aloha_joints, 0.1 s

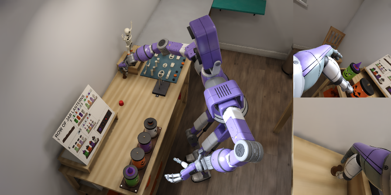R joints 77 60 -88 46 61 -32 57, 514 -610 53, 0 0 -100, 68 -73 0, 18, tips 15 23 124, 15 70 125, 7 43 74, -10 40 66. L joints 5 103 -52 126 115 58 46, 376 363 216, 71 -60 -38, -64 -77 0, 96, tips 15 9 124, 21 -103 125, 4 -103 125, -12 -103 121. Torso joints 480. Base. Camera 560 935 1552, -9 -63 -77, -98 21 -6
[0.089, 1.800, -0.914, 2.208, 2.014, 1.006, 0.800, 1.00, 0.015, 0.009, 0.124, 0.021, -0.103, 0.125, 0.004, -0.103, 0.125, -0.012, -0.103, 0.121, 1.340, 1.043, -1.542, 0.804, 1.068, -0.552, 1.002, 0.19, 0.015, 0.023, 0.124, 0.015, 0.070, 0.125, 0.007, 0.043, 0.074, -0.010, 0.040, 0.066, 0.480, 0.000, 0.000, 0.000]

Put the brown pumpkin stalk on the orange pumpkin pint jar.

[0.088, 1.801, -0.914, 2.208, 2.014, 1.007, 0.800, 1.00, 0.015, 0.009, 0.124, 0.021, -0.103, 0.125, 0.004, -0.103, 0.125, -0.012, -0.103, 0.121, 1.298, 0.984, -1.532, 0.704, 1.103, -0.502, 0.964, 0.14, 0.015, 0.026, 0.124, 0.015, 0.065, 0.125, 0.006, 0.043, 0.074, -0.010, 0.040, 0.066, 0.480, 0.000, 0.000, 0.000]
